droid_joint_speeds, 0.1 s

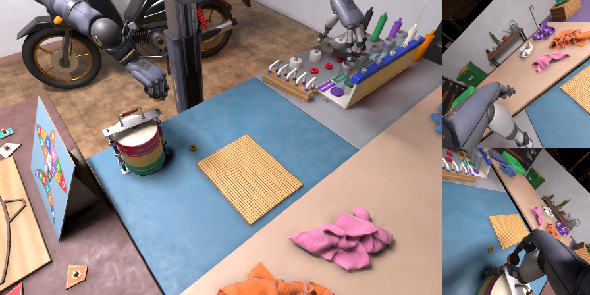R joints 58 98 -83 124 89 -31 -17, 381 -356 263, 0 0 -100, 78 62 0, 13, tips 15 27 124, 15 65 125, 7 45 63, -10 43 56, -22 42 51. L joints 69 29 -56 95 42 -91 50, 630 126 393, 0 0 -100, -100 0 0, 96, tips 15 12 123, 21 -106 124, 4 -106 125, -13 -107 122, -28 -104 102. Torso joints 818. Base. Camera 1056 -576 818, -53 37 -76, 56 83 1

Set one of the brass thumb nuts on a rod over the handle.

[-0.03, -0.05, -0.03, -0.21, 0.24, 0.04, -0.32, 1.00, 0.000, 0.000, 0.000, 0.000, 0.000, 0.000, 0.000, 0.000, 0.000, 0.000, 0.000, 0.000, 0.000, 0.000, 0.000, 0.00, 0.01, 0.00, 0.01, 0.00, 0.00, 0.00, 0.00, 0.000, 0.000, 0.000, 0.000, 0.000, 0.000, 0.000, 0.000, 0.000, 0.000, 0.000, 0.000, 0.000, 0.000, 0.000, 0.000, 0.000, 0.000, 0.00]
